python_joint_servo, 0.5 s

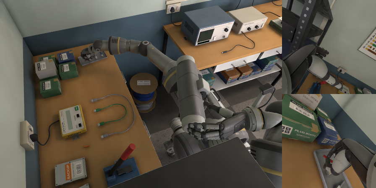R joints 89 82 -48 59 66 -43 26, 676 -754 35, 12 -12 -99, 72 -67 17, 0, tips 15 32 91, 16 45 92, 6 38 53, -9 36 47, -18 35 43. L joints 169 54 -28 126 95 -109 135, 436 167 547, 54 -79 -30, -83 -55 -8, 81, tips 13 10 103, 18 -89 104, 3 -89 105, -11 -90 102, -24 -88 86. Torso joints 78. Camera 690 371 1004, -22 -57 -79, -93 36 1
right.servo_j([1.554, 1.422, -0.832, 1.022, 1.153, -0.757, 0.460])
right.gripper.move(0.000)
right.move_thumb(0.015, 0.032, 0.091)
right.move_index(0.016, 0.045, 0.092)
right.move_middle(0.006, 0.038, 0.053)
right.move_ring(-0.009, 0.036, 0.047)
right.move_little(-0.018, 0.035, 0.043)
left.servo_j([2.946, 0.948, -0.494, 2.207, 1.658, -1.899, 2.353])
left.gripper.move(0.081)
left.move_thumb(0.013, 0.010, 0.103)
left.move_index(0.018, -0.089, 0.104)
left.move_middle(0.003, -0.089, 0.105)
left.move_ring(-0.011, -0.090, 0.102)
left.move_little(-0.024, -0.088, 0.086)
torso.move(0.078)

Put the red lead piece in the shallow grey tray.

right.servo_j([1.681, 1.245, -0.789, 0.700, 1.165, -0.734, 0.194])
right.move_thumb(0.016, 0.037, 0.089)
right.move_index(0.018, 0.037, 0.086)
right.move_ring(-0.009, 0.036, 0.046)
left.servo_j([2.945, 0.949, -0.493, 2.208, 1.658, -1.899, 2.353])
